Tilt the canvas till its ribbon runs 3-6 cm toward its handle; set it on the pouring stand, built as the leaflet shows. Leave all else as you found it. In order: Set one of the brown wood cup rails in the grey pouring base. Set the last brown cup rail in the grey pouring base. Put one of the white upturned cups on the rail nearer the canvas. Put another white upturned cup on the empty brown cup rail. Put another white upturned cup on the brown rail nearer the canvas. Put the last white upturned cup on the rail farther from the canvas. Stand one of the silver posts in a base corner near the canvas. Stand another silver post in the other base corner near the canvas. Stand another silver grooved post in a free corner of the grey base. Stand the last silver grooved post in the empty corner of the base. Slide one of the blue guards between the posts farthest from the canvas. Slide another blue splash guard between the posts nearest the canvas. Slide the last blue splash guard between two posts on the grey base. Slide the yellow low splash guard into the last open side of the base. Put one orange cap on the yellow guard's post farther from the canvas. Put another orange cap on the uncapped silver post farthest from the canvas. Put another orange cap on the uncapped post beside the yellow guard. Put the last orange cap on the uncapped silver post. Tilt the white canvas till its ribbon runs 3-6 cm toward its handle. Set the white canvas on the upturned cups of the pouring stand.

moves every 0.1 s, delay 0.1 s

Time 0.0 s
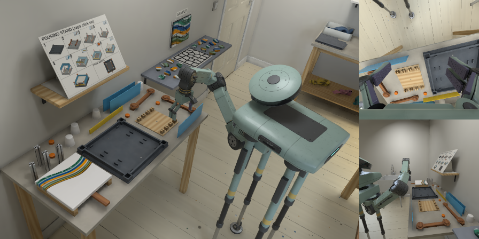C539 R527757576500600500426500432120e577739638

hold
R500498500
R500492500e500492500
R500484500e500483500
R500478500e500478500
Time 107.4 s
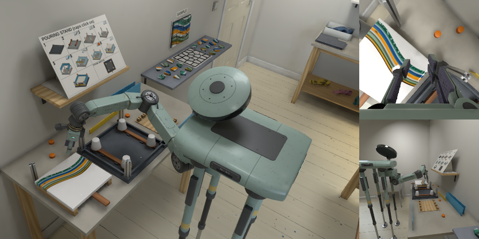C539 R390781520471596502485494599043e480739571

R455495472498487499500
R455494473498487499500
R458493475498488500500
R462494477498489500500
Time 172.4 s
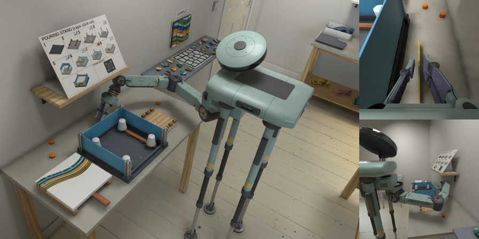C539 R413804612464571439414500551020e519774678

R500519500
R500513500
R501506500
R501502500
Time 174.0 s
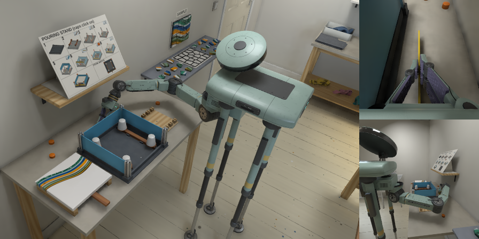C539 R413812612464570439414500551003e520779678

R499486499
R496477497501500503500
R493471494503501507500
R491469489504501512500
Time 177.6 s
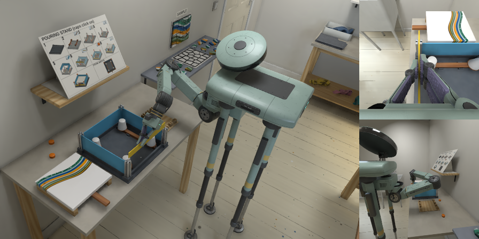C539 R479774533461570440416500555003e507738660

R501507500
R501507501
R501506502
R501506502
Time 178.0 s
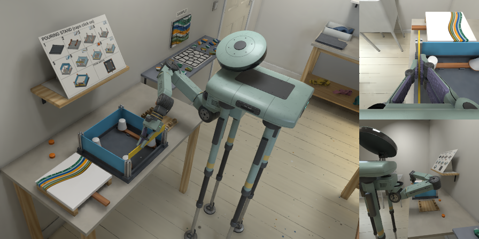C539 R479777533459568439417500555003e507739661

R500507501501500499500
R499509499502500499500
R500512499502500499500
R500518500
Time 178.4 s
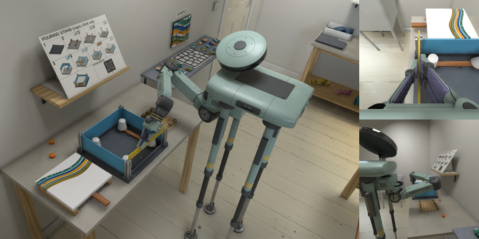C539 R479780533460569440416500555003e507740660

R500524500
R500528500
R500530500
R500530500
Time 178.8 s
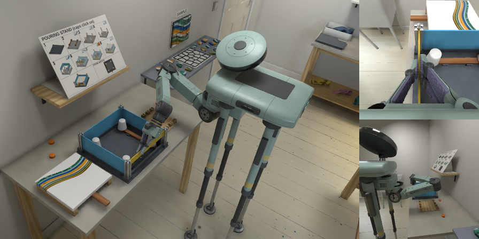C539 R479790533460570441417500555003e505744660

R500529500
R500522500
R501514500
R501508500
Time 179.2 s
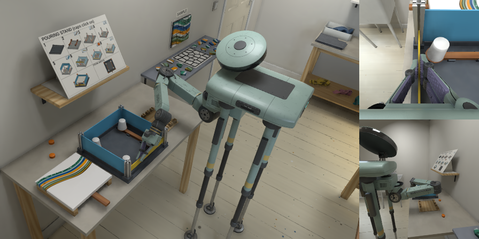C539 R479802533460570440416500555003e502752660

R500503500
hold
hold
R500499500500500500514
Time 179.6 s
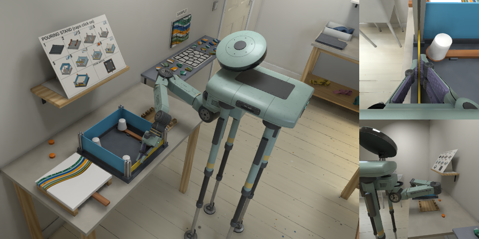C539 R479804533461570441417500555003e502753659

hold
R500500500
hold
hold
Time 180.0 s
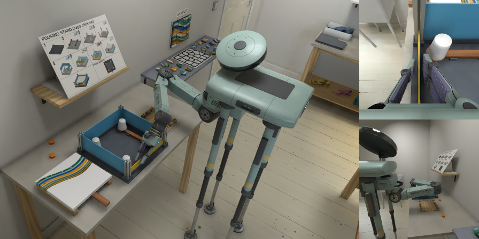C539 R479804533461570441417500555020e502753659

hold
R500496500
R500491500
R500484500
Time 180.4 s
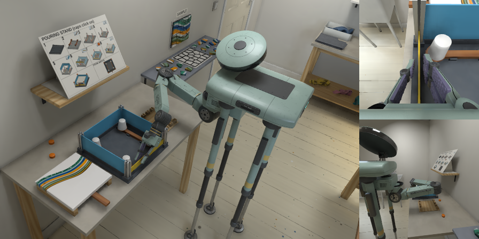C539 R479803533461570441416500555020e502752660

R500479500e505483500
R500475502
R499473505501500499500
R498474515503500498526
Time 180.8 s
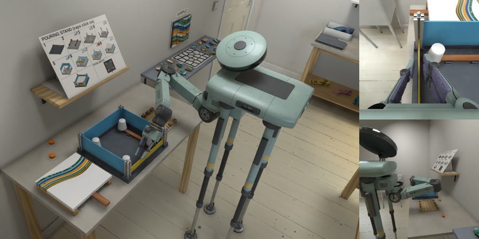C539 R480794534461570441417500555020e504746660

R498477528505499496500
R499480541506499495500
R500483549508500494500
R502485553509500494500
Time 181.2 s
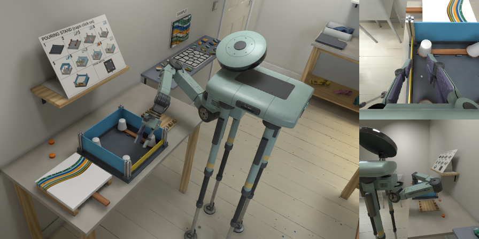C539 R479784548465577447416500555040e514740668

R504487553508499495500
R506489555508500495500
R507492555508500495500
R508495556507500495500
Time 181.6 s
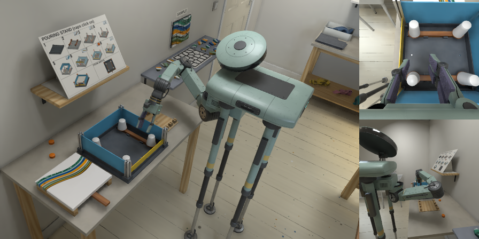C539 R480777574472586458416499554046e533742682

R509499556507500495500e534515519
R510503556508500495500
R509506557508500495500
R509509557507500495500
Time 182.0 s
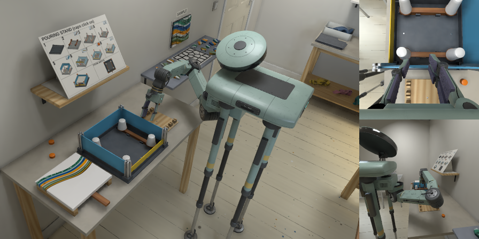C539 R484778596477591466416499554046e544747688

R509512555507500495500
R509515554507500495500
R509517555507501495500
R508518554507501496500
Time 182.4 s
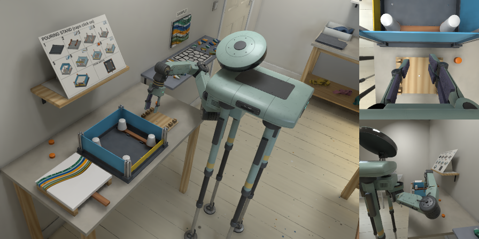C539 R487783620483595474416500554046e559753693

R508519554508500495500
R508519554508500495500
R509519553507501495500
R509520554507501495500
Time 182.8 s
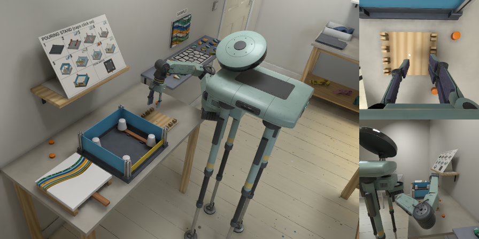C539 R490790643489598484416500554046e570758695

R508520554507500495500e522489497
R508519552507500496500e521485496
R509518551507500496500e517497498
R508519546506500496500
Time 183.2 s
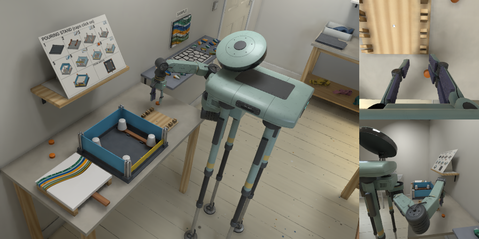C539 R493798666496600493416500554046e580756694

R505519537505501497500
R504518526504501498500
R502515514503500499500
R501510506
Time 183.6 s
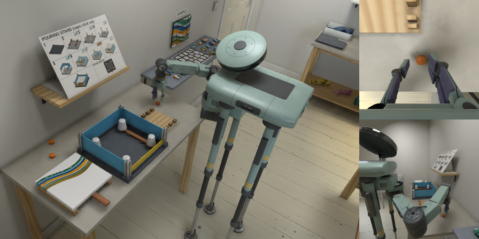C539 R495806680500600499416501555046e584759694

R500504502
hold
hold
R499504500
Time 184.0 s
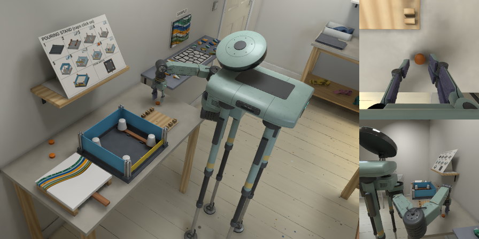C539 R495808681500600500416500555046e584760694

R498508501
R499513501
R500515501
R500513500
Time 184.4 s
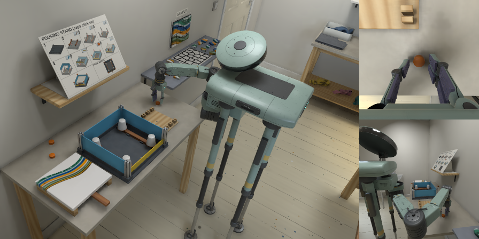C539 R495812682500600500416500555046e584761694

R500509500
R500504500
hold
R500500500
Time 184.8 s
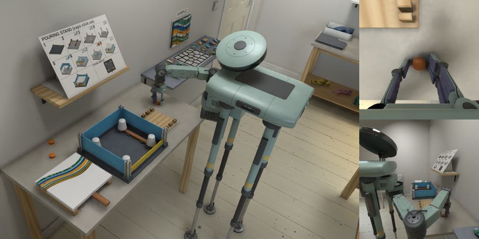C539 R495815682500600500416500555046e584763694

R500500500500500500475
hold
hold
hold
hold
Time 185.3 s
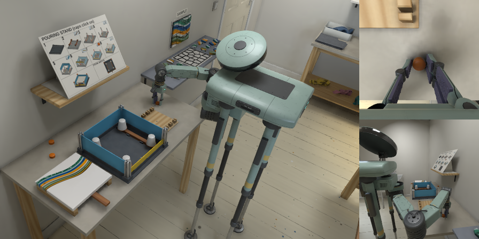C539 R495815682500600500416500555030e584763694

hold
hold
hold
R500500500500500500490
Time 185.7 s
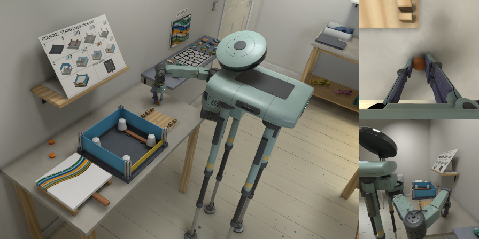C539 R495815682500600500416500555028e584763694

hold
hold
hold
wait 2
R500494500
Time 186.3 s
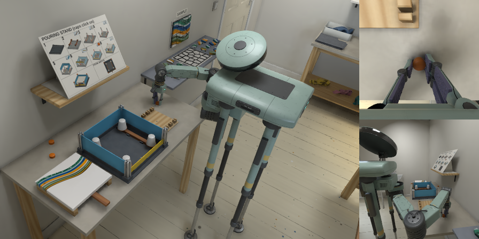C539 R495815682500600500416500555028e584763694

R500487499
R500481496
R501480490
R502483479
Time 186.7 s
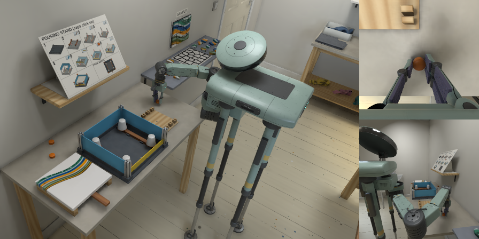C539 R495810681500600500416500555028e584761694

R503487469
R504487459499500499500
R505485452
R505485451
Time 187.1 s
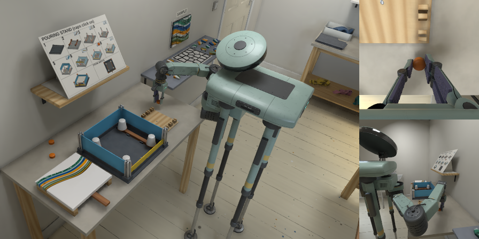C539 R497804668500600500416500555028e582756694

R505486450
R505487450498500499500
R506487450
R507486449
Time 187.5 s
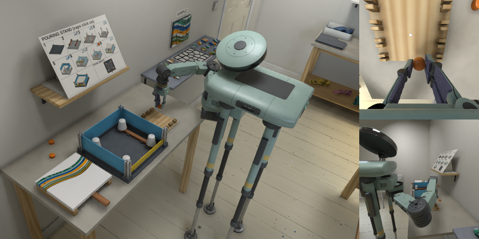C539 R500797646500600499416501555028e576749693

R506485451
R505484451
R505483450
R505482450
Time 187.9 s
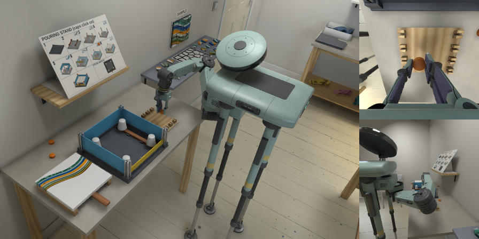C539 R503791625501600499416501555028e564740690

R505480451e461484487
R504480452499500501500e453493486
R503480451e446496482
R503480452500500500500e449489475
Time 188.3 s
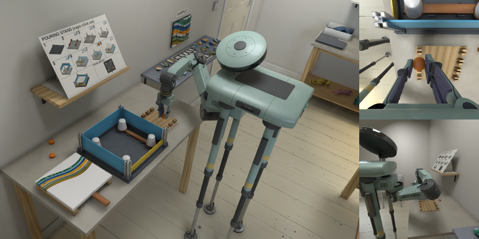C539 R506783603500600499416501555028e547732684

R504482455e452491472
R503487461500500500500e457496474
R502493469e462503477
R501499480e476503484
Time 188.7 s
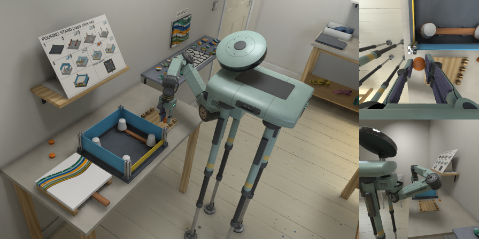C539 R508775584500600500416500555028e526728671

R501503488e488501491
R500503494
hold
R500500500
